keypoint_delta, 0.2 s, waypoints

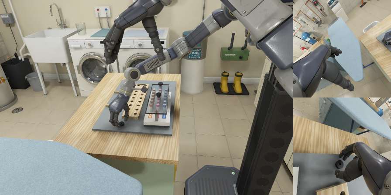R -151 592 787, 0 100 0, -66 0 -75, 38, tips 15 20 124, 24 73 126, 6 73 125, -10 40 66, -21 39 59. L -31 156 464, 0 100 0, 99 0 -15, 96, tips 15 12 123, 21 -106 124, 4 -106 125, -13 -107 122, -28 -104 102. Base. Camera 627, -2 50 86, 100 5 0

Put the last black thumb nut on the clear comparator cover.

R500506500502500503496499497t499500500m500500500r500500500l500500500 L500500500500500499500500499 B500501500
